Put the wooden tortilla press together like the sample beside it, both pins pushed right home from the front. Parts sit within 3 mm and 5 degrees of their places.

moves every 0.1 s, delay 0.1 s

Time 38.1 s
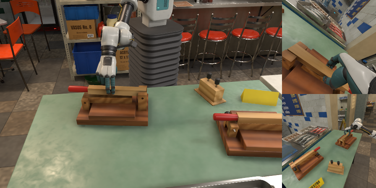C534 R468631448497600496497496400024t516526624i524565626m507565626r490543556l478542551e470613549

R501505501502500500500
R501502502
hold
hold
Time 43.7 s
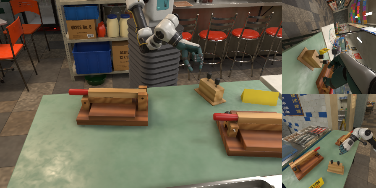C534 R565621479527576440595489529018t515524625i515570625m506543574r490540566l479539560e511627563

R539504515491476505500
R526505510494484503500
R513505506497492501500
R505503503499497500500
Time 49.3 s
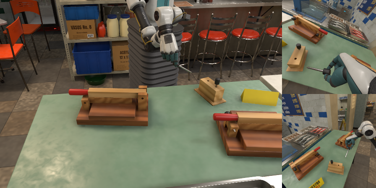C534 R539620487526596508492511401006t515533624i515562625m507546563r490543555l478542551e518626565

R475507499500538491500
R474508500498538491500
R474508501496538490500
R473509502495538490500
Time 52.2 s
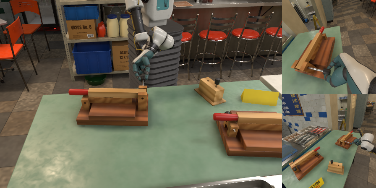C534 R502635479518567428405530504006t515533624i515562625m507546563r490543555l478542551e505640578

hold
hold
R501498499
R501497496
R500497492
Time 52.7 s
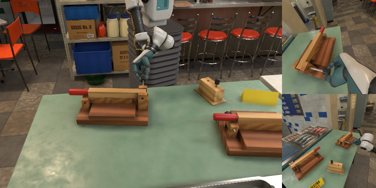C534 R503635478518567428405530504006t515533624i515562625m507546563r490543555l478542551e505639578

R500497489
R500498485
R500497482
R500498481
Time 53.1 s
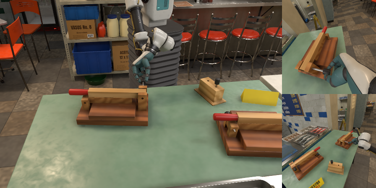C534 R502635473518567428405530504006t515533624i515563625m507546563r490543555l478542551e505637574

R500498480
R500498482
R500497484t504536482
R501498488
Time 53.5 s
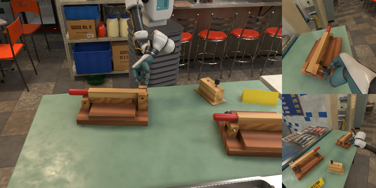C534 R502635464518567428405530504006t515533624i515562625m507546563r490543555l478542551e504633568

R501498492
R500498496
R500497498
hold
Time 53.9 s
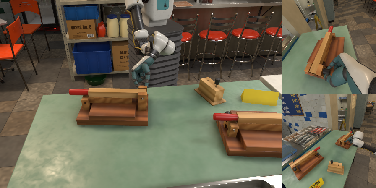C534 R502635461518567428405530504006t515533624i515562625m507546563r490543555l478542551e504631565

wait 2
Rt502519493i504480492
Rt501500500i500499500
Rt500498500i500502500
Rt500496500i499504500
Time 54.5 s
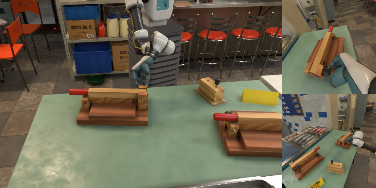C534 R502635461518567428405530504008t514532624i516563625m507546563r490543555l478542551e504631565

Rt500492500i500507500m500500502r500499502l500499501
Rt501492500i500507500m500498507r500496504l501498505
Rt501495500i500503500m500498507r500499505l500499504
Rm500499507r500499503l501498504
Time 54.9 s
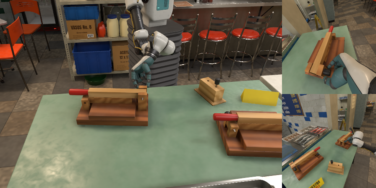C534 R502634460518567428405530503018t515524624i515571625m507545565r490542558l478540552e504631565

R500497503i500499500m500500505r500501504l501499504
R500495506i500499500m500500502r500500504l501500504
R499490511500499500500t500501500m500500502
R499484516501497501500r500500502
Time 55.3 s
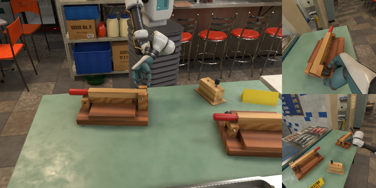C534 R502634461518567428405530503020t515523624i515571625m507543573r490541563l479539558e504631565

R501479519503492503500l500500501
R507476520506486505500r500499501
R515476518509479507500r500499501
R522478514511472509500
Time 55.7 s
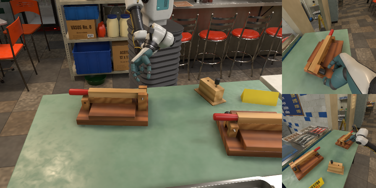C534 R503627468523571433404526494018t515523624i515571625m507543574r490541565l479539560e504632566

R526480511511467511500
R528482510511464512500
R528484508510464512500
R528486507508464512500
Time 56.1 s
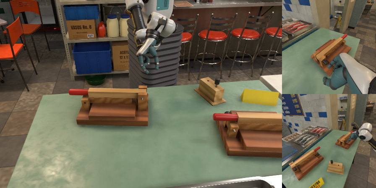C534 R513620474536584459412517456018t515523624i515571625m507543574r490540566l479539560e508629564

R529487507506463512500
R530488506504463511500
R530489506503463511500
R531491505501462512500
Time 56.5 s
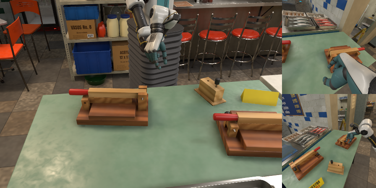C534 R525615477535593487443510419018t515523624i515571625m507543574r490540566l479539560e513624560

R531492505499462511500
R532493505498462511500
R531493504496463511500
R532495504494463510500
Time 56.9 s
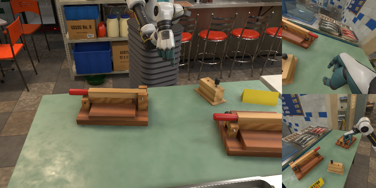C534 R537613479522598503491505401018t515523624i515571625m507543574r490540566l479539560e518619558

R532496504492463509500
R531497504491464509500
R531498503489464509500
R531499502488464509500
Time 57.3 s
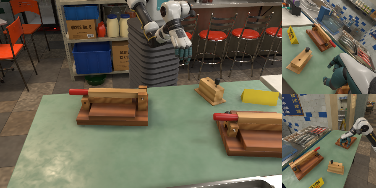C534 R549612479506600501542498409018t515523624i515571625m507543574r490540566l479539560e523616558

R531501502486464508500
R530501502485465507500
R530503501483465507500
R530504500482466506500
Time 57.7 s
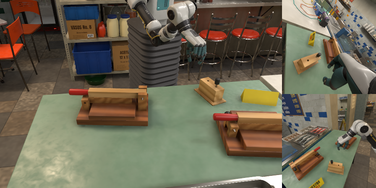C534 R562613479497598483582492443018t515523624i515571625m507543574r490540566l479539560e528614559

R530506499480467505500
R529508498479468504500
R529510497478469504500
R528512495477469503500
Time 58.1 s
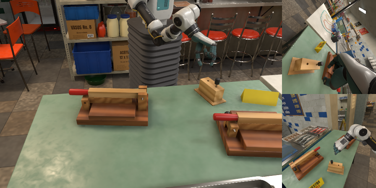C534 R574615476503590457599491489018t515524624i515571625m507543574r490540566l479539560e530614561

R525514494478473502500
R520516494482479502500
R514515496488486501500
R508511498493492500500
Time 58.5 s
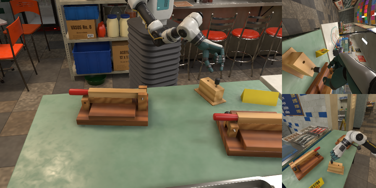C534 R585621473520575437596498528018t515524624i515571625m507543574r490540566l479539560e530615562

R502506500497496500500
R501501501
hold
hold
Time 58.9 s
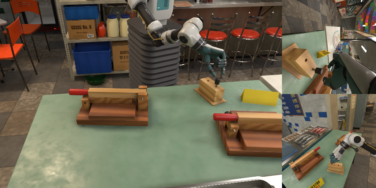C534 R587624472525571434593501536018t515524624i515571625m507543574r490540566l479539560e529615562

hold
R500502501499501500500
R500507501
R500514500
R500517500500501499500
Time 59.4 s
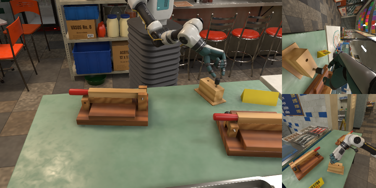C534 R587626471524570433594501535018t515524624i515571625m507543574r490540566l479539560e529616562

R500515500
R500510501500500500500
R500504501
R500501502
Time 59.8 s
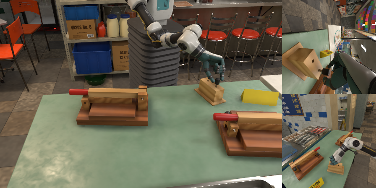C534 R587632471524570433594500534018t515524624i515571625m507543574r490540566l479539560e528618563

hold
hold
Rt500504500i500495500
hold
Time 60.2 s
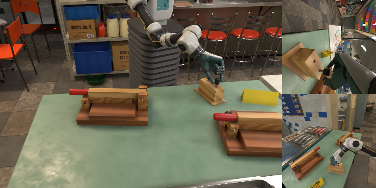C534 R587633471524570433594500534018t515524624i515570625m507543574r490540566l479539560e528618564

Ri500495500
Rt500503500i500495500
Rt500503500i500495500
Ri500495500
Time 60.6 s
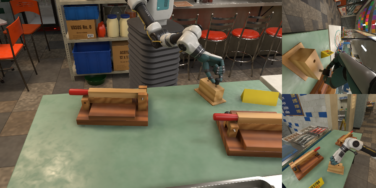C534 R587633471524570433594500534010t515528624i515564626m507543574r490540566l479539560e528618564

Rt500505499i501493498
Rt502520494i504479492m500500498r500500498l500500498
Rt504534485i507468483m500500497r500500497l501500497
Rt504538482i507465481m500500497r500500497
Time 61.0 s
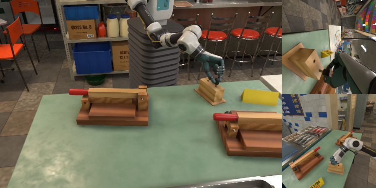C534 R587633471524570433594500534007t516530624i516560625m507543573r490540565l478539559e528618564

R500495501t504538482i507464480m500500497r500500497l501501497
R500490501m500500497r500500497
R501480501m500500497r500500497l500500498
R501469502m500500497r500500497l500500498
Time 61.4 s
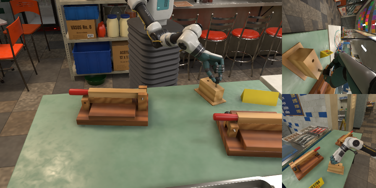C534 R587631471524570433594500535006t515531624i516560625m507544569r490540561l479540555e528618563

R499462502501501500500
R495459501502503500500m500500497r500501498l500501498
R487463499506508500500
R475472498512514500500m500500497r500501498l500501498
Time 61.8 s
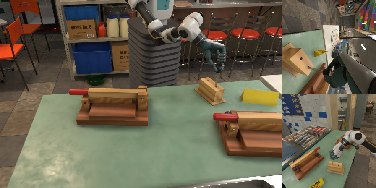C534 R585616471523572434595499532006t515531624i516560625m507544566r490541558l479541553e530613561

R463484497517520499500
R453491496521526498500
R448498498522530498500t505537482m500501499r499501499
R446501499522533498500
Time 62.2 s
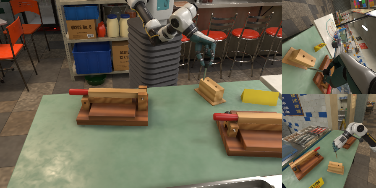C534 R568611470507586450600493500006t515531624i516560625m507544563r491541556l478541551e525611556

R447502502521533497500
R447501503520534496500
R448502505518535496500
R447503506517536496500
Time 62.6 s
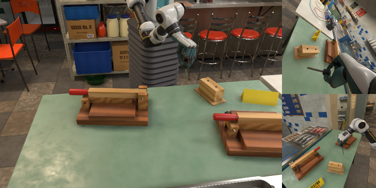C534 R546613472494597477588494453007t515531624i516560625m507545563r490542556l478541551e515614553

R447503507515536496500
R447503508513537496500
R447504509511538496500
R448505509509538496500
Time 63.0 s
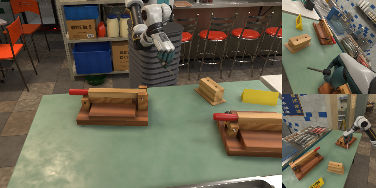C534 R524615475495600500553503415007t515531624i516560625m507545563r490542556l478541551e503618552

R448505509507538496500
R448505509505539496500
R449505509502539495500
R449506510500539495500
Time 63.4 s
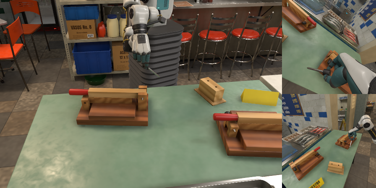C534 R502618479505599509501509400007t515531624i516560625m507545563r490542556l478541551e488623554

R450507510498538495500
R450507510496538496500
R451507509493538496500
R452508509490538495500
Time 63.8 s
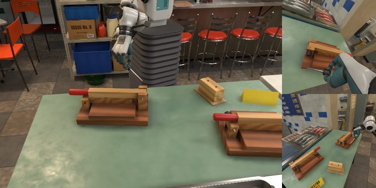C534 R481622483515599499449507414007t515531624i516560625m507545563r490542556l478541551e470626560

R453509510487536495500
R455509510484535495500
R457510510482534495500
R460511510480533494500
